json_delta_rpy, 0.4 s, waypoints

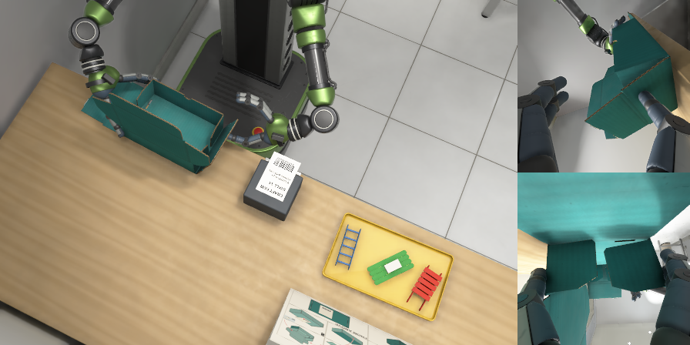R 468 -88 43, 2 79 -61, -100 2 -1, 126, tips 0 -89 137, 12 83 141, -12 88 139. L 402 172 94, 24 -94 24, 63 -4 -77, 103, tips 0 60 145, 12 -60 147, -12 -59 147. Base. Camera 954 470 1489, -30 -12 -95, -43 90 2

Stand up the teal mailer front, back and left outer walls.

{"right": {"position": {"x": -1.4, "y": -0.1, "z": 0.4}, "rotation": {"roll": 0.0, "pitch": 0.0, "yaw": 0.1}, "thumb": {"thumb_x": 0.0, "thumb_y": 1.8, "thumb_z": 0.5}, "index": {"index_x": 0.0, "index_y": -0.7, "index_z": -0.1}, "middle": {"middle_x": 0.0, "middle_y": -2.1, "middle_z": 1.5}}, "left": {"position": {"x": -0.1, "y": -0.5, "z": 0.0}, "rotation": {"roll": 0.0, "pitch": -0.1, "yaw": -0.1}, "thumb": {"thumb_x": 0.0, "thumb_y": 0.0, "thumb_z": 1.0}, "index": {"index_x": 0.0, "index_y": -0.7, "index_z": 0.0}, "middle": {"middle_x": 0.0, "middle_y": 0.4, "middle_z": -0.1}}}
